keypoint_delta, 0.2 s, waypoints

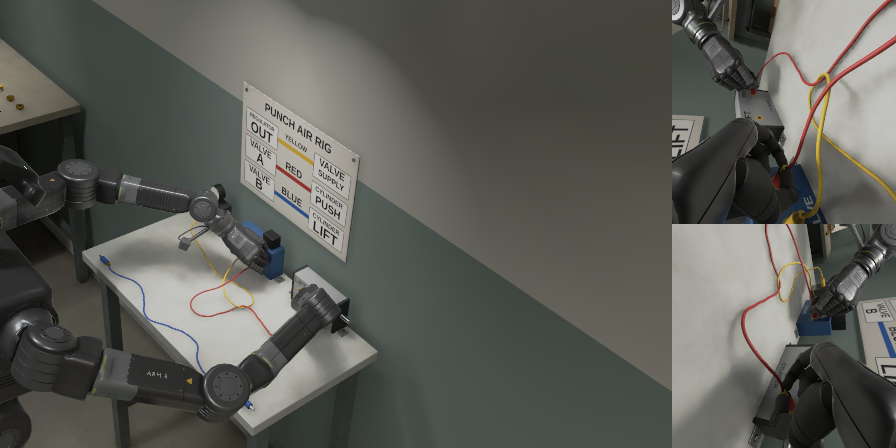R 87 1356 1457, 44 80 41, -68 1 73, 0, tips 19 35 106, 19 56 107, 7 45 63, -10 43 56, -22 42 51. L -70 1356 1636, 44 82 37, -64 0 77, 0, tips 19 -35 106, 19 -55 108, 7 -45 63, -11 -43 56, -22 -42 51. Base. Camera 1400, 6 59 81, 100 -10 0

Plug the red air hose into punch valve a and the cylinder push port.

R514500507504498497498498504t499505499i500496499m500500500r500500500l500500500 L500499502499499500500499500t498494498i501506498m500500499r500500500l500500500 B500500500
